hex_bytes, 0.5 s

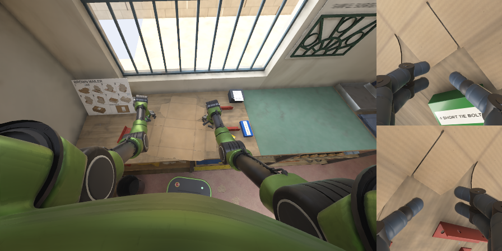R 152 890 491, -20 95 26, -59 -33 74, 40, tips 0 -29 145, 12 27 147, -12 27 147. L -303 893 535, 25 94 21, -74 33 -59, 25, tips 0 22 146, 12 -20 146, -12 -20 146. Base. Camera 948, 0 88 47, 100 0 0

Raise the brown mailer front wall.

82177A916800800800AE880080080080080080080080080084984C92F800800800CCA800800800800800800800800800800800800
